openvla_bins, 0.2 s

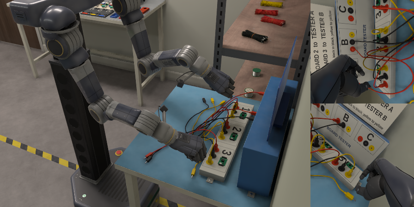R 147 189 1103, 31 73 61, 93 -12 -34, 8, tips 15 30 124, 15 64 126, 6 43 74, -10 40 66, -21 40 59. L 300 -41 1307, 62 35 70, -48 -53 69, 9, tips 15 -30 124, 16 -64 125, 6 -43 74, -10 -40 66, -22 -39 60. Base. Camera 896, -5 -80 -59

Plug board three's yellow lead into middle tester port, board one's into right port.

126 129 129 106 119 125 22 128 128 128 128 128 128 128 128 128 128 128 128 128 128 128 124 123 144 126 105 111 24 128 128 128 128 128 128 128 128 128 128 128 128 128 128 128 128 128 128
